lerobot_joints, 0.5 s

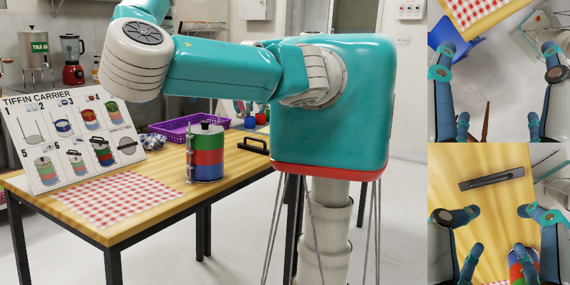R joints 60 84 -55 131 93 -87 -41, 342 -323 170, 0 -1 -100, -21 98 0, 66, tips 0 -40 123, 39 0 123, 0 39 123, -39 0 123. L joints 73 75 -34 125 -67 111 -18, 335 286 324, 0 -1 -100, 1 -100 1, 126, tips 0 73 123, 73 0 123, 0 -73 123, -73 0 123. Torso joints 430. Base. Camera -107 1008 469, 39 -88 -29, -91 -41 0
{"right_j1.pos": 59.7, "right_j2.pos": 83.7, "right_j3.pos": -54.8, "right_j4.pos": 131.3, "right_j5.pos": 92.7, "right_j6.pos": -87.4, "right_j7.pos": -40.8, "right_grip.pos": 52, "right_thumb_x.pos": 0.0, "right_thumb_y.pos": -39.6, "right_thumb_z.pos": 123.1, "right_index_x.pos": 39.5, "right_index_y.pos": 0.0, "right_index_z.pos": 123.2, "right_middle_x.pos": 0.0, "right_middle_y.pos": 39.5, "right_middle_z.pos": 122.9, "right_ring_x.pos": -39.3, "right_ring_y.pos": 0.0, "right_ring_z.pos": 123.1, "left_j1.pos": 72.6, "left_j2.pos": 74.7, "left_j3.pos": -34.0, "left_j4.pos": 125.1, "left_j5.pos": -67.1, "left_j6.pos": 111.2, "left_j7.pos": -17.7, "left_grip.pos": 100, "left_thumb_x.pos": 0.0, "left_thumb_y.pos": 72.7, "left_thumb_z.pos": 123.1, "left_index_x.pos": 72.8, "left_index_y.pos": 0.0, "left_index_z.pos": 123.1, "left_middle_x.pos": 0.0, "left_middle_y.pos": -72.8, "left_middle_z.pos": 123.1, "left_ring_x.pos": -72.8, "left_ring_y.pos": 0.0, "left_ring_z.pos": 123.1, "t1.pos": 429.8, "forward.pos": 0.0, "left.pos": 0.0, "turn_left.pos": 0.0}

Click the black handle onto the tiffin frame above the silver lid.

{"right_j1.pos": 51.1, "right_j2.pos": 90.2, "right_j3.pos": -56.5, "right_j4.pos": 130.7, "right_j5.pos": 87.9, "right_j6.pos": -79.5, "right_j7.pos": -61.8, "right_grip.pos": 52, "right_thumb_x.pos": 0.0, "right_thumb_y.pos": -39.0, "right_thumb_z.pos": 123.1, "right_index_x.pos": 39.1, "right_index_y.pos": 0.0, "right_index_z.pos": 123.1, "right_middle_x.pos": 0.0, "right_middle_y.pos": 39.1, "right_middle_z.pos": 122.9, "right_ring_x.pos": -39.4, "right_ring_y.pos": 0.0, "right_ring_z.pos": 123.0, "left_j1.pos": 72.6, "left_j2.pos": 74.7, "left_j3.pos": -34.0, "left_j4.pos": 125.1, "left_j5.pos": -67.1, "left_j6.pos": 111.2, "left_j7.pos": -17.7, "left_grip.pos": 100, "left_thumb_x.pos": 0.0, "left_thumb_y.pos": 72.7, "left_thumb_z.pos": 123.1, "left_index_x.pos": 72.8, "left_index_y.pos": 0.0, "left_index_z.pos": 123.1, "left_middle_x.pos": 0.0, "left_middle_y.pos": -72.8, "left_middle_z.pos": 123.1, "left_ring_x.pos": -72.8, "left_ring_y.pos": 0.0, "left_ring_z.pos": 123.1, "t1.pos": 429.8, "forward.pos": 0.2, "left.pos": 0.0, "turn_left.pos": 0.0}
